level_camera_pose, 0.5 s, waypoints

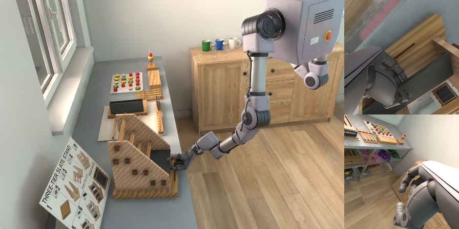R 507 706 1839, -3 100 7, -58 -7 81, 9, tips 15 29 108, 22 63 110, 5 44 74, -11 40 66, -27 38 59. L -71 996 1261, -100 0 -2, 0 -100 6, 17, tips 15 -31 124, 22 -63 125, 5 -63 125, -11 -40 66, -27 -38 59. Base. Camera 1083, -3 50 87, 100 6 0
R627676710497600507442493581009t500500500i500500500m500500500r500500500l500500500 L482749565400500498500400506017t500500500i500500500m500500500r500500500l500500500 B500500500

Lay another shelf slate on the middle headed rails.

R627676710497600507442493581010 L493747565400500498500400506017l500499500
